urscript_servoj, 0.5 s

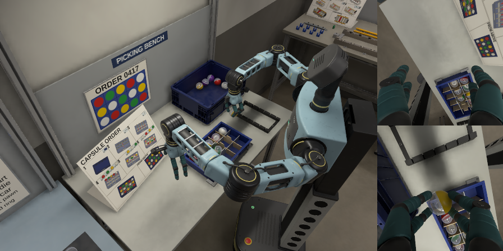R joints 85 63 -88 123 -90 93 105, 381 -228 147, -9 -3 -100, -70 71 5, 28, tips 19 -22 130, 19 22 130, -19 23 131, -19 -23 131. L joints 107 43 -101 78 -78 93 -16, 550 254 250, 0 0 -100, 64 -77 0, 112, tips 18 66 131, 19 -66 131, -19 -66 131, -19 66 131. Torso joints 761. Base. Camera 311 874 1160, 19 -66 -72, -96 -28 0
servoj([1.4790, 1.1073, -1.5431, 2.1408, -1.5721, 1.6145, 1.8285]) # right
rq_move(191) # right
set_thumb([0.019, -0.022, 0.130]) # right
set_index([0.019, 0.022, 0.130]) # right
set_middle([-0.019, 0.023, 0.131]) # right
set_ring([-0.019, -0.023, 0.131]) # right
servoj([1.8671, 0.7505, -1.7608, 1.3656, -1.3650, 1.6282, -0.2788]) # left
rq_move(0) # left
set_thumb([0.018, 0.066, 0.131]) # left
set_index([0.019, -0.066, 0.131]) # left
set_middle([-0.019, -0.066, 0.131]) # left
set_ring([-0.019, 0.066, 0.131]) # left
set_torso([0.761])
set_base([0.000, 0.000, 0.0000])

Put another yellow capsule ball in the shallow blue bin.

servoj([1.3889, 0.8957, -1.6618, 2.1989, -1.7973, 1.4518, 1.7691]) # right
rq_move(224) # right
set_thumb([0.019, -0.015, 0.128]) # right
set_index([0.019, 0.011, 0.127]) # right
set_middle([-0.019, 0.012, 0.127]) # right
set_ring([-0.019, -0.012, 0.128]) # right
servoj([1.8684, 0.7508, -1.7602, 1.3663, -1.3643, 1.6293, -0.2783]) # left
set_thumb([0.019, 0.066, 0.131]) # left
set_middle([-0.019, -0.065, 0.131]) # left
set_base([0.000, 0.000, 0.0003])
